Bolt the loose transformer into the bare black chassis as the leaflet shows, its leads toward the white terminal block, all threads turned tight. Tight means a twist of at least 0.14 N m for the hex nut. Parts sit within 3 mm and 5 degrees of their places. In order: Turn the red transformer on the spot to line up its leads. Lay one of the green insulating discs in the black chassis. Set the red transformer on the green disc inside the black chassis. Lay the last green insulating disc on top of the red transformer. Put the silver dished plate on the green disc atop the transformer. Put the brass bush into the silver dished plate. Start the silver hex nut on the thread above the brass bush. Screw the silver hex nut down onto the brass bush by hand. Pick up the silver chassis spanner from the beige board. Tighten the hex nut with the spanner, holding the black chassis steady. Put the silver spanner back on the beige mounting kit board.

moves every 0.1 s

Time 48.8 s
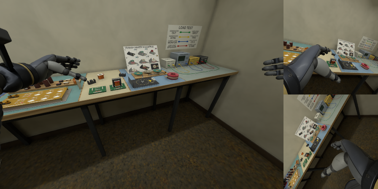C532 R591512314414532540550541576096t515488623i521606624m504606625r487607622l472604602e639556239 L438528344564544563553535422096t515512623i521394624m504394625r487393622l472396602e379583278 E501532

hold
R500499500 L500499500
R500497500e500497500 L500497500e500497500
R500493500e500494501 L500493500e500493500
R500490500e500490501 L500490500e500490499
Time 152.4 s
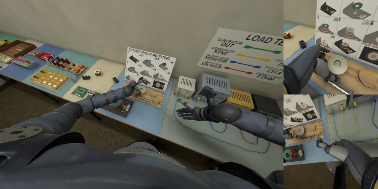C557 R549626300419558499549570552030t586561587i521606624m504607625r487607621l471603603e637564237 L494666375549584522541500409071t515512623i515395624m506456574r490460566l479461559e414609296 E510558

L520505513503500494500
L509502507502499496500
L502500502
hold
L500500499
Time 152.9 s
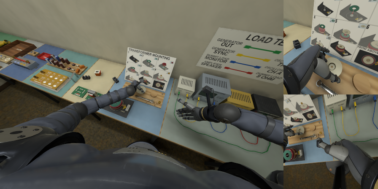C557 R549626300419558499549570552030t586561587i521606624m504607625r487607621l471603603e637564238 L498667378553582524541500409071t515512623i515395624m506456574r490460566l479461559e419611297 E510558

hold
hold
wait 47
L500510500
L500519499
L500521498
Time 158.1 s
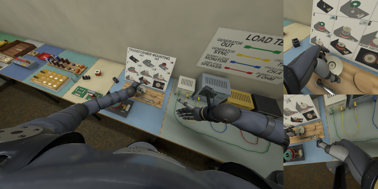C557 R549626300419558499549570552030t586561587i521606624m504607625r487607621l471603603e637564238 L498671377553582524541500409071t515512623i515395624m506456574r490460566l479461559e421612295 E510558

L500517500
L500510500
hold
hold
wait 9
Lt501490501i500504501
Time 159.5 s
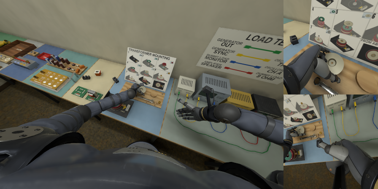C557 R549626300419558499549570552030t586561587i521606624m504607625r487607621l471603603e637564238 L498676377553582524541500409071t515512623i515395624m506456574r490460566l479461559e423614294 E510557

Lt500489502i499511502
Li499511501
Lt500494500i500506500
Lt500497500i500501500
Lt500492501i500505502m500500498r500500499l500500499
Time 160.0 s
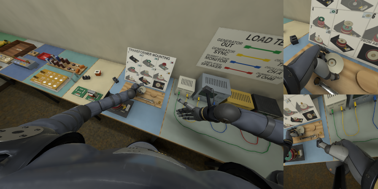C557 R549626300419558499549570552030t586561587i521606624m504607625r487607621l471603603e637564238 L498676377553582524541500409057t515502624i515403625m506456574r490460566l479461559e423614294 E510557

Lt500487501i500512502m500500497r500500497l500500497
Lt501486501i501514502m500500497
Li501515501m500500497r500500497
Lt501486501m500500497r500500497l501499498
L500497500t500486501m500500497l501499498
L500486500m500500497r500500497l501499498
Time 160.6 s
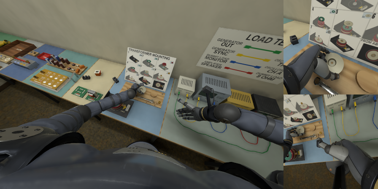C557 R549626300419558499549570552030t586561587i521606624m504607625r487607621l471603603e637564237 L498675377553582524541500409055t515501624i515405625m506456569r490460561l479460555e422614294 E510557

L499473499m500500497r500500497l500500498e488491506
L494463495500498500500e481489505
L487459490500495500500m500500497r500499497l500500498e477490499
L475468482500490500500e475495490
L466482475500486500500
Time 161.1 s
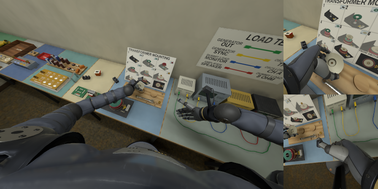C557 R549626300419558499549570552030t586561587i521606624m504607625r487607621l471603603e637564237 L492658373550582528549500413055t515501624i515405625m506456565r490459557l479460552e412609294 E510557

L461493472500485500500t501485501i500513502m500499498r500499499l500499499
L459499471500484500500
L459502471500483500500e477500474
L459503471500483500500t501486501r499499499l500499499e478498476
L459503471500484500500e479497476
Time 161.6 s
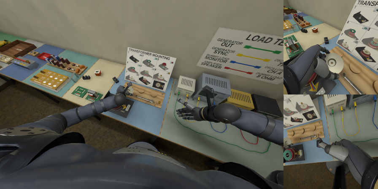C557 R549626300419558499549570552030t586561587i521606624m504607625r487607621l471603603e637564237 L470656358540582542572500431056t515501624i514404626m506455563r490458556l478458551e399610280 E510557

L459503470500484500500e480496476
L460502471500484500500e482494477
L463502473500484500500e484494479
L470501479500487500500
L478501485500491500500
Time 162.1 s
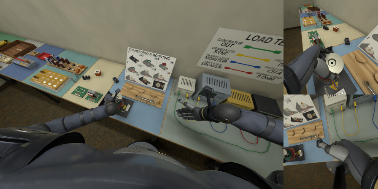C557 R549626300419558499549570552030t586561587i521606624m504607625r487607621l471603603e637564238 L449657344527581552589500454056t515501624i514404626m506455563r490458556l478458551e390606269 E510557

L489501492
hold
hold
hold
hold
L500505499
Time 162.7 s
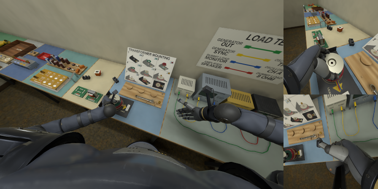C557 R549626300419558499549570552030t586561587i521606624m504607625r487607621l471603603e637564237 L446658342525581552590500457056t515501624i514404626m506455563r490458556l478458551e388606267 E510557

L500511499
L500512499
L500510500
L500509500
L500508500
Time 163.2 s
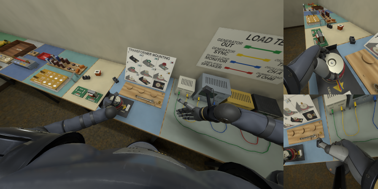C557 R549626300419558499549570552030t586561587i521606624m504607625r487607621l471603603e637564237 L446663342525581552590500457056t515501624i514404626m506455563r490458556l478458551e390608266 E510557

L500505500
hold
hold
L500500500t500489501i501510501r500499500
Lt500496501i500503501
Lt500501500i500499500r500501500
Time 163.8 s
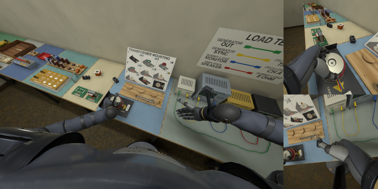C557 R549626300419558499549570552030t586561587i521606624m504607625r487607621l471603603e637564238 L446665342525581552590500457057t515501624i515404626m506455563r490457556l478458551e390608266 E510557

Lt500502500i499498500r500501500
Lt500503500i500497500
Lt500504500i500497499
Lt501509498i501494498m500501505r500501502l500502503
Lt501507499m500500506r500501506l500501503
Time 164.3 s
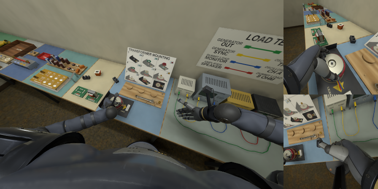C557 R549626300419558499549570552030t586561587i521606624m504607625r487607621l471603603e637564238 L446665342525581552590500457063t514506624i514400625m506455563r490458556l478458551e390608266 E510557

Lm500500506l501502506
Lt500502500i500498500m500500506l501501503
Lm500501505r500500502l501502504
Lm500501504r500500502
Lr500500502l501501503
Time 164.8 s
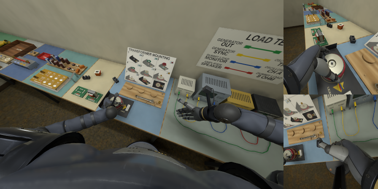C557 R549626300419558499549570552030t586561587i521606624m504607625r487607621l471603603e637564238 L446665342525581552590500457071t515512623i515394624m506457573r490459563l479461558e390608266 E510557

Lm500500501r500500502l500500502
Lr500500502
Lr500500502
L500498500
L500491500
L500484500e496494504
L500483500e495494505
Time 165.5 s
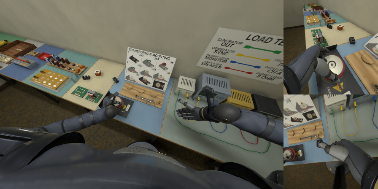C557 R549626300419558499549570552030t586561587i521606624m504607625r487607621l471603603e637564238 L446661342525581552590500457071t515512623i515394624m506456574r490459566l478461559e389607266 E510558

L500486500e497496503
L500492500e498498501
hold
hold
L509501500499504502500t500496501i500504501
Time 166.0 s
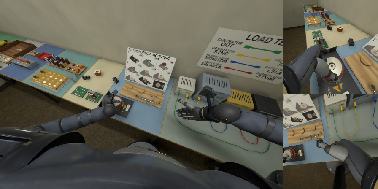C557 R549626300419558499549570552030t586561587i521606624m504607625r487607621l471603603e637564238 L446657342525581552590500457071t515512623i515394624m506456574r490459566l478461559e388606267 E510557

L518502501499509504500t500488502i500511502
L526502503498513505500t500489501i500513501
L531502503498515506500t500488499i500514495
L533503502498516507500t500491494i500511490e513506514
L533503502498517507500t500489488i501513483
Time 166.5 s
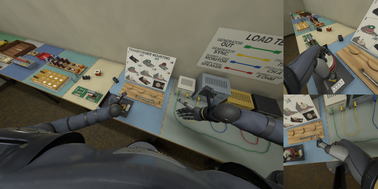C557 R549626300419558499549570552030t586561587i521606624m504607625r487607621l471603603e637564238 L458659342528585544579506439048t515498624i515412623m506456574r490459566l478461559e394609272 E510557

L532502503498516507500t500488484i501511487
L532503502498516507500t501489487i501510492
L533503502498517507500t500492493i500503498
L533503502497516506500t500497497i500504499e515502517
L533502503497516506500t500497499i500501500e516501519
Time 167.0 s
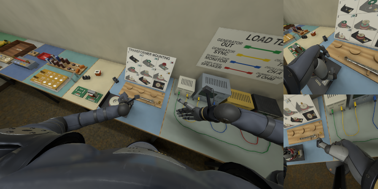C557 R549626300419558499549570552030t586561587i521606624m504607625r487607621l471603603e637564238 L478661343528591531553512416025t516481607i516426608m506456574r490459566l478461559e403612280 E510558

L533502503498516507500i500503499m500500499r500500499e517502517
L533503502498516507500i500501500m500500501r500501500e518502516
L533503502498517506500i500502500m500500501e518501517
L533503503498517506500t500497499i500504499m500500498r500500499l501499499e519500517
L533503502498516507500t500499500i500501500m500500499r500499500l501500500e521499517
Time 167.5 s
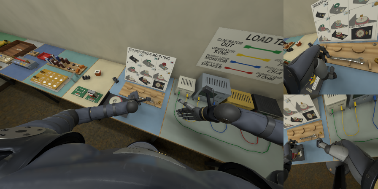C557 R549626300419558499549570552030t586561587i521606624m504607625r487607621l471603603e637564238 L496663344523595519523514404020t516479606i517430607m506456574r490460566l479461559e413613289 E510558

L533502502498516507500t501499500i500499500m500500501e522498518
L533502502497516506500m500500501r500500501l500500501e522497518
L533502503497516506500m500500501e523496517
L534503502498516507500e525495517
L534503502498516507500
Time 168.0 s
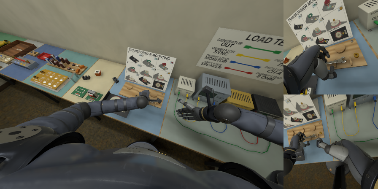C557 R549626300419558499549570552030t586561587i521606624m504607625r487607621l471603603e637564238 L514665345515599509491510401020t517478606i517429607m506457574r490460566l479461560e426611299 E510557

L533503502498516506500
L533502502498516506500
L534504502498516507500
L533509502498516507500
L530516501498515506500e530492510
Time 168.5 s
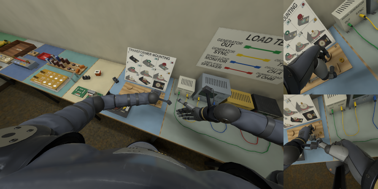C557 R549626300419558499549570552030t586561587i521606624m504607625r487607621l471603603e637564238 L532668346503600502461503408020t517478606i517429607m506457574r490460566l479461560e442608306 E510557

L520521501498510503500
L509521501499504501500
L501514499500501500500
hold
hold
